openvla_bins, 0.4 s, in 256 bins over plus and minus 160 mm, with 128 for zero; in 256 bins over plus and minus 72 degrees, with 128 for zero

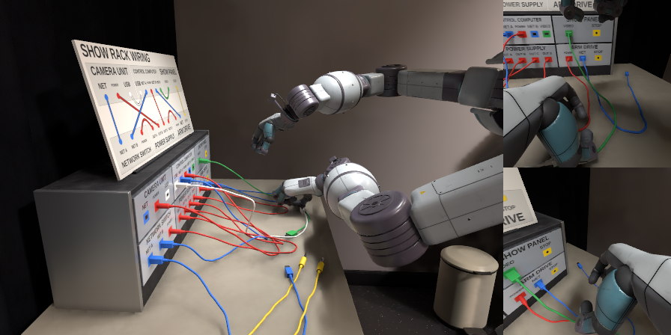R 16 -54 1241, -44 89 10, -28 -25 93, 21, tips 24 29 133, 25 87 135, 9 54 92. L 132 136 1257, -21 66 72, 98 15 14, 11, tips 24 -35 133, 26 -80 135, 9 -54 93. Base. Camera 1275, -1 -96 -26

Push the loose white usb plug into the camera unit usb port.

128 128 128 128 128 128 46 128 128 128 128 128 128 128 128 128 133 135 132 128 128 128 26 128 128 128 128 128 128 128 128 128 128 128 128
